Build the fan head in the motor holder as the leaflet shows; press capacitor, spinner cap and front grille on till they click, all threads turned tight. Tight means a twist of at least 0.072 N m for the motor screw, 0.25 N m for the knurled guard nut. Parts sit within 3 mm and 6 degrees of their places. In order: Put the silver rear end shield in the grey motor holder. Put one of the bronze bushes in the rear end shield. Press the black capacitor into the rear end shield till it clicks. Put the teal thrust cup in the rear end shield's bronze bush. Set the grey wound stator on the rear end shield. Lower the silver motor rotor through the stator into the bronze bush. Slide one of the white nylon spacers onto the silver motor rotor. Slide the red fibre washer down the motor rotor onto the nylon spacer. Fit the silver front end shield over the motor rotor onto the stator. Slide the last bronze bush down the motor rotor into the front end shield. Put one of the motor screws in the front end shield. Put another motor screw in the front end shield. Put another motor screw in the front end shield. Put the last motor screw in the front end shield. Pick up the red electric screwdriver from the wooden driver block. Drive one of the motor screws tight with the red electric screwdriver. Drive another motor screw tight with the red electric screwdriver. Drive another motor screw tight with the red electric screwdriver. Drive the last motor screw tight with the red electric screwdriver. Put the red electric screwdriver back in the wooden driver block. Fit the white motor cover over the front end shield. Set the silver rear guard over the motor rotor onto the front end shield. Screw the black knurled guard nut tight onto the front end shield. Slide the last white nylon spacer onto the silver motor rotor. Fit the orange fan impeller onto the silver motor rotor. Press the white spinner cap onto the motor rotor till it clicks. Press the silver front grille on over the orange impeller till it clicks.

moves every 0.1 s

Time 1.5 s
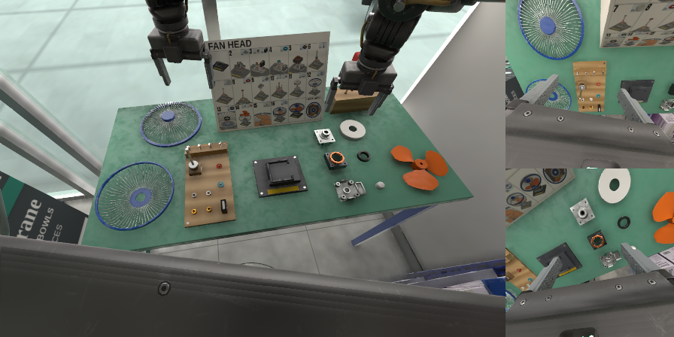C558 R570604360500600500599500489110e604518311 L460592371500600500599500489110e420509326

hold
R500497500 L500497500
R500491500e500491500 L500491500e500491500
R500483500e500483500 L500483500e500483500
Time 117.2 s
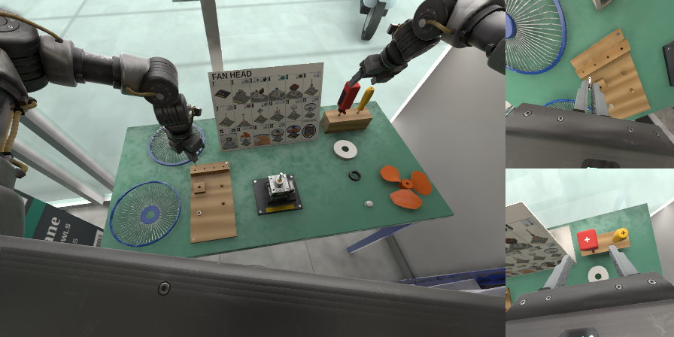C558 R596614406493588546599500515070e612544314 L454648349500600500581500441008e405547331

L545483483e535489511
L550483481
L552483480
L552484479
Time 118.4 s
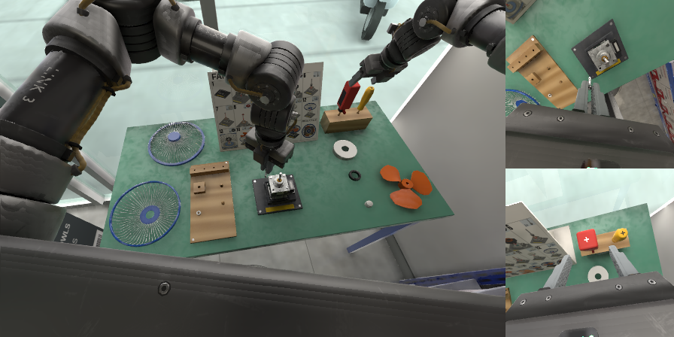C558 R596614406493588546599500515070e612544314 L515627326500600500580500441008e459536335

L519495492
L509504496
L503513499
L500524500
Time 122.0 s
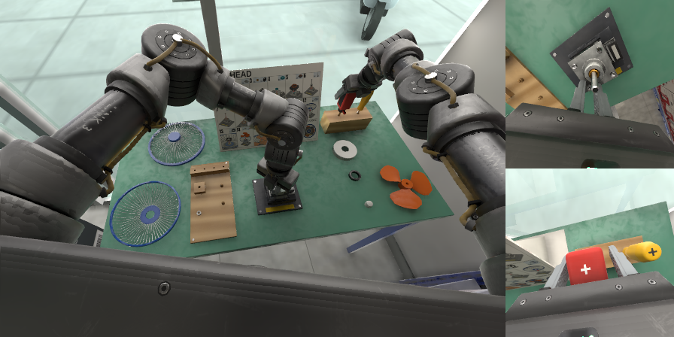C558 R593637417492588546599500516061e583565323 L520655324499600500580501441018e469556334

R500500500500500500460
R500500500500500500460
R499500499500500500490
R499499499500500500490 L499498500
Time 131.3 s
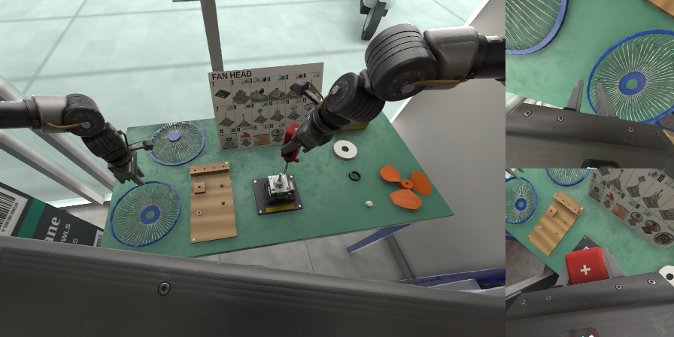C558 R527613338460588524551500586042e613537312 L406662336500600500531500405024e367557305

hold
hold
R498499499
R495499498
R491499498
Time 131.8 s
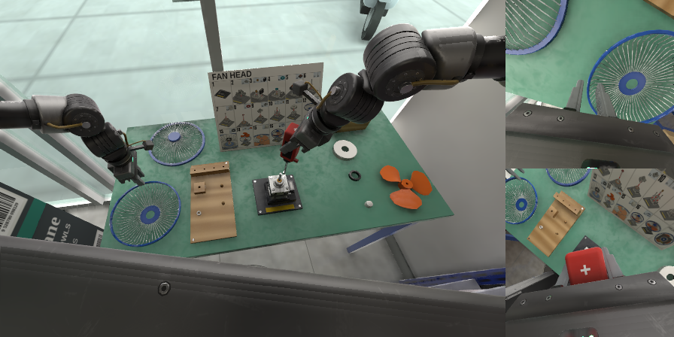C558 R526614338460588524551500586042e613537312 L406662336500600500531500405024e367557305

R487499497
R484499497e484496507
R482499496e483495507
R484499496e485496506
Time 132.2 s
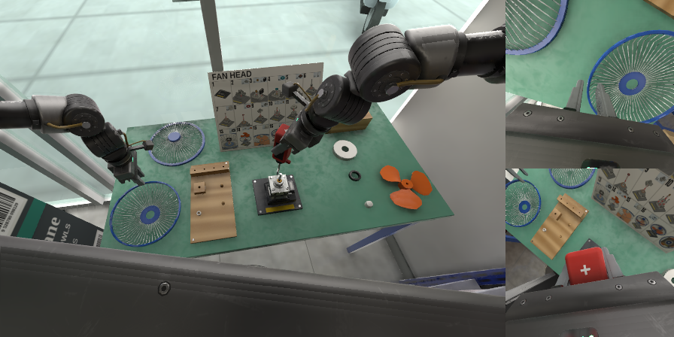C558 R520613337460588524551500586042e606536315 L406662336500600500531500405024e367557305

R488499497
R492499498
R496501499
hold
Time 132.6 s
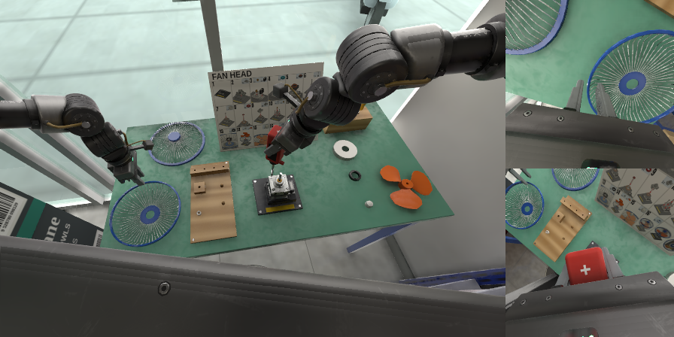C558 R516614336460588524551500586042e603535317 L406662336500600500531500405024e367557305

R500501500
R501502500
R501503499
R500505499
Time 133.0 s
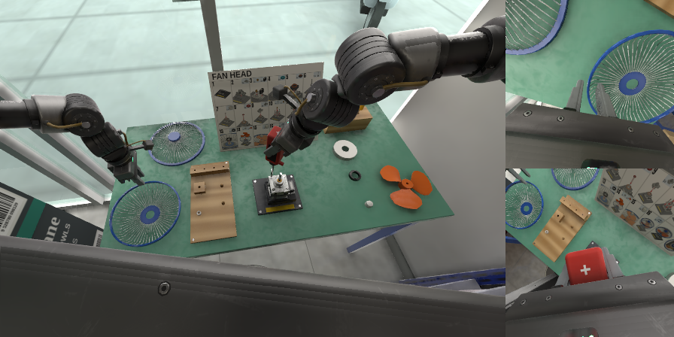C558 R516615336460588524551500586042e603536317 L406662336500600500531500405024e367557305

R500506499
R500506500
R500508500
R500509500
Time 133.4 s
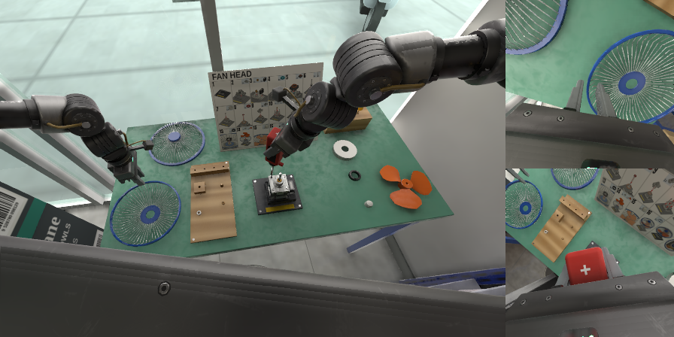C558 R516616336460588525551499586042e602537318 L406662336500600500531500405024e367557306

hold
hold
hold
hold
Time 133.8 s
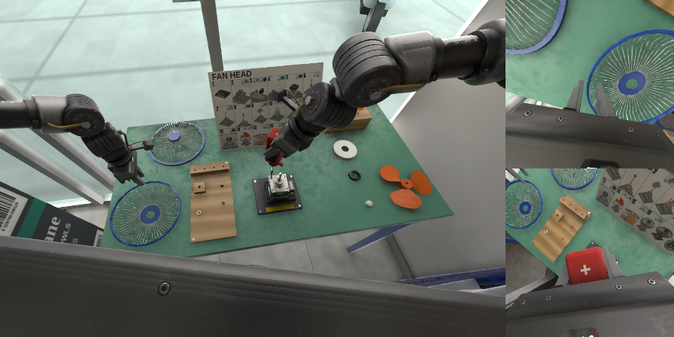C558 R516616336460588525551499586042e602537318 L406662336500600500531500405024e367557306

hold
hold
hold
hold
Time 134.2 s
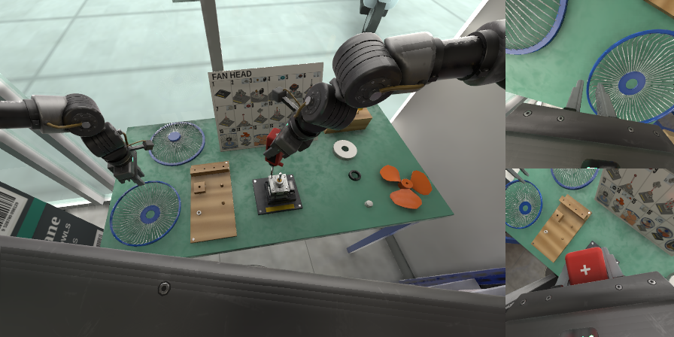C558 R516616336460588525551499586042e602538318 L406662336500600500531500405024e367557305

hold
hold
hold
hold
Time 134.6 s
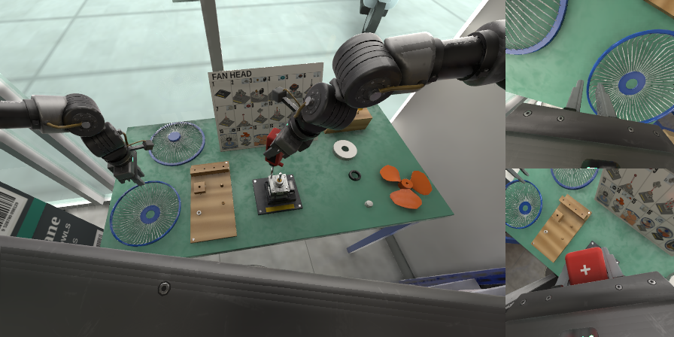C558 R516616336460588525551499586042e602538318 L406662336500600500531500405024e367557305

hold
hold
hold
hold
